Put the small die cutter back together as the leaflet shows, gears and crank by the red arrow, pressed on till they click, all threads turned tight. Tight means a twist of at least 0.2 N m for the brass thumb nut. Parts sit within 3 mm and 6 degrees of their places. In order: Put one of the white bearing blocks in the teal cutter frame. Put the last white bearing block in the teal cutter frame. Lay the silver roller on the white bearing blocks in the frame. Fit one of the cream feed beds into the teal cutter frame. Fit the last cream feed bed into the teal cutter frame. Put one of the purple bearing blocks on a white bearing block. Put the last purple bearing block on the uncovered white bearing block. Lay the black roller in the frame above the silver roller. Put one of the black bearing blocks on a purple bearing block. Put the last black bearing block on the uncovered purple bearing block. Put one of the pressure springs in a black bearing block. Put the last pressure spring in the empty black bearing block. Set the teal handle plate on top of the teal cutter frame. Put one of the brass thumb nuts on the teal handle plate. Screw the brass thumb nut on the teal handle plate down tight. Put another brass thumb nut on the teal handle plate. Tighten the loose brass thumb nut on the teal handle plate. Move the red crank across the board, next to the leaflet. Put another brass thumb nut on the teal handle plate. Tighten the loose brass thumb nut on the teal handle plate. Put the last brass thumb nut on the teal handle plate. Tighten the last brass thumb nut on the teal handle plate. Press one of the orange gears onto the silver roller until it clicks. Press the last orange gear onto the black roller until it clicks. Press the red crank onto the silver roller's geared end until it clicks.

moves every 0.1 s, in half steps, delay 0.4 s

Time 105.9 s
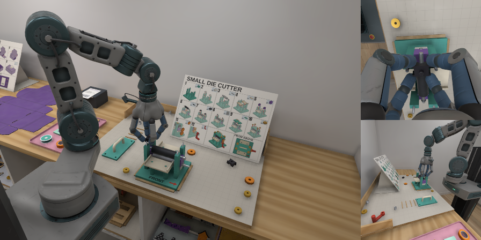C531 R477641441501600500594499534030t500476656i526500657m500525657r474500657e418544413

R501508502498500501500
R501512502
R501512502
hold
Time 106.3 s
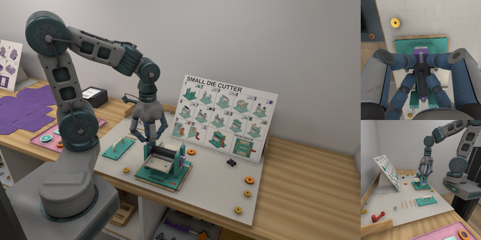C531 R477641441501600500594499534031t500475657i526500657m500525657r474500657e418544413

hold
hold
R500512500m499492497
R500524500m499492497
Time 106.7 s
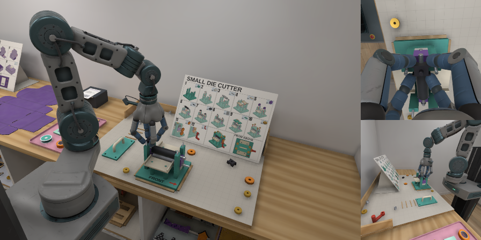C531 R477644441501600499594500534031t500475657i526500657m500525657r474500657e420544413

R500524500m499492497e510498515
R500516500t500503499i493500498m499494498r508500497e505500514
Rt500501499i498500499m500498499r503500499
Rt500499500i501500500m500501500r499500500
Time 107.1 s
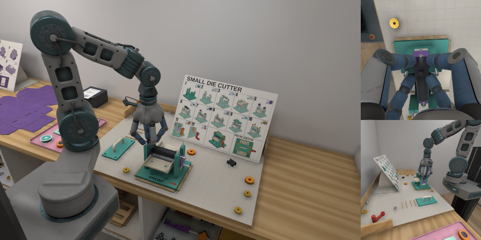C531 R477645441501600499594500534031t500475657i526500657m500525657r474500657e420543414

Rt500497500i503500500m500503500r497500500
Rt500495500i505500500m500505500r495500500
Rt500492500i507500500m500507500r493500500
Rt500494500i504500500m500505500r496500500
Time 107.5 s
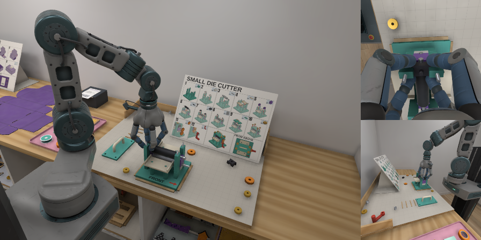C531 R477648441501600499594500534032t500475657i527500657m500526657r474500657e422543416

hold
hold
hold
R500480500
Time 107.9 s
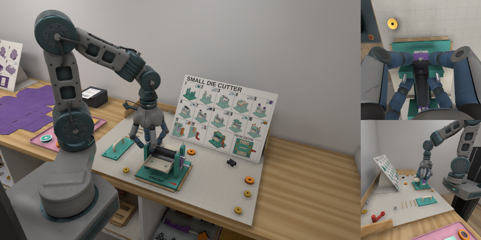C531 R477648441501600499594500534045t500468657i533500657m500532657r468500657e422543416

R504456499t500498500i502500500m500502500r498500500
R518432502501502502500
R541422503501504502500
R579432507500510500500
R609454511500514500500
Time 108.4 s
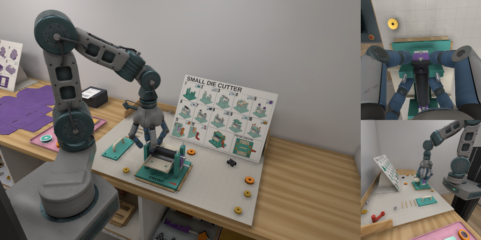C531 R477647441501600499594500534048t500466657i533500657m500533657r467500657e421543415

R627478513500516503500
R634494512501514502500
R634500512502514499500
R633502513500516497500
